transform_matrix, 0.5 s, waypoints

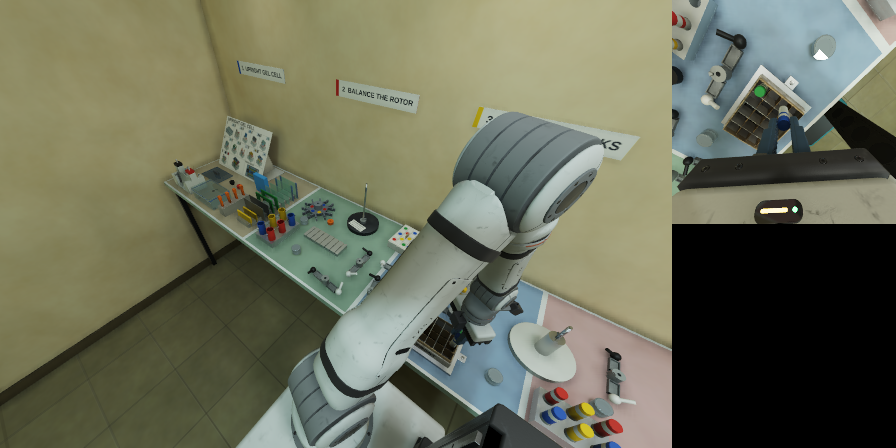R -83 -362 896, 0 1 -100, -72 69 0, 17. Base. Camera -23 85 1581, 48 -57 -67, -76 -64 0
matrix: -0.690 -0.724 0.004 -0.083 -0.723 0.690 0.006 -0.362 -0.007 0.001 -1.000 0.896; gripper: 0.017
base: 0.000 0.000 0.000

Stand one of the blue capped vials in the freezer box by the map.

matrix: -0.689 -0.725 0.007 -0.083 -0.725 0.689 -0.001 -0.362 -0.004 -0.006 -1.000 0.886; gripper: 0.011
